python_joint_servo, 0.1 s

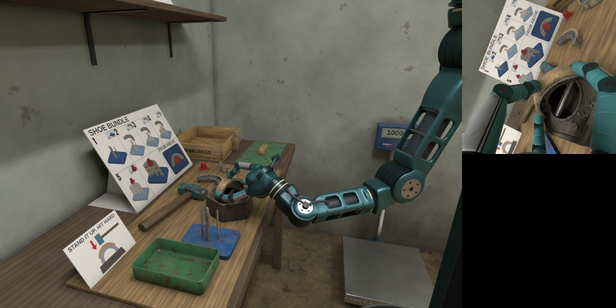R joints -12 16 69 -127 -60 -65, 639 -70 122, 75 -62 -21, -17 12 -98, 71, tips 0 -6 151, 54 31 153, -55 32 153. Torso joints 646. Base. Camera 593 744 501, 5 -94 -35, -100 -5 -2
arm.servo_j([-0.216, 0.271, 1.204, -2.216, -1.042, -1.135])
arm.gripper.move(0.071)
arm.move_thumb(0.000, -0.006, 0.151)
arm.move_index(0.054, 0.031, 0.153)
arm.move_middle(-0.055, 0.032, 0.153)
torso.move(0.646)
base.move(0.000, 0.000, 0.000)

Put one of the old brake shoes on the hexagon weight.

arm.servo_j([-0.216, 0.271, 1.201, -2.216, -1.041, -1.135])
arm.gripper.move(0.072)
arm.move_thumb(0.000, -0.017, 0.149)
arm.move_index(0.063, 0.036, 0.153)
arm.move_middle(-0.064, 0.037, 0.154)
